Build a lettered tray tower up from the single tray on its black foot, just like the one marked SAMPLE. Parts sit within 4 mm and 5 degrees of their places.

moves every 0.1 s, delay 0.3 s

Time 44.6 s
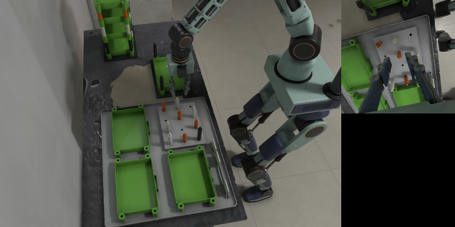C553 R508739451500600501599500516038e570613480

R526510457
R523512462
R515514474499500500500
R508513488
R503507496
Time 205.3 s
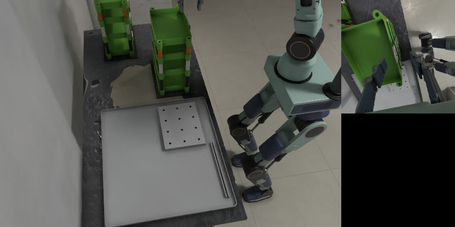C553 R518682523499600501599501516060e599601484

R511499502
hold
hold
hold
hold
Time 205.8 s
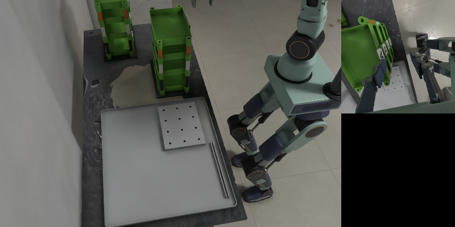C553 R529679525499600501599501516060e606599480

R500500500
hold
hold
hold
hold
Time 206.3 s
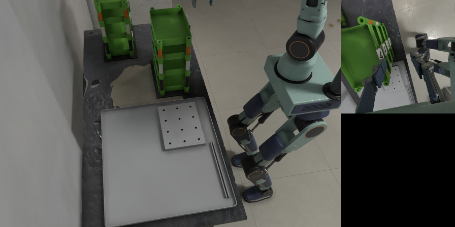C553 R529679525499600501599501516060e605599480

hold
hold
hold
hold
hold
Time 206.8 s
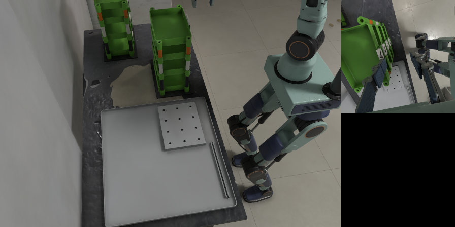C553 R529679525499600501599501516060e605599480

done
